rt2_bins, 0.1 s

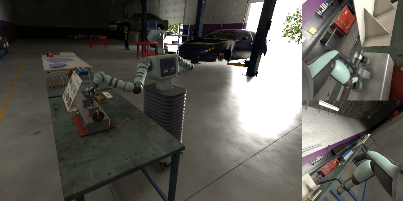R 402 -275 149, 21 98 -5, 98 -20 9, 81, tips 13 -10 103, 18 89 104, 3 90 105. L 111 729 166, 0 0 -100, -69 -72 0, 1, tips 18 -28 91, 15 -46 93, 6 -37 53. Base. Camera -1099 1230 666, 66 -64 -38, -69 -72 2

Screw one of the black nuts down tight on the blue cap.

0 128 128 128 128 128 128 0 128 128 128 128 128 128 128 128 128 128 128 128 128 128 128 255 128 137 134 126 119 136 128 128 128 128 128 128
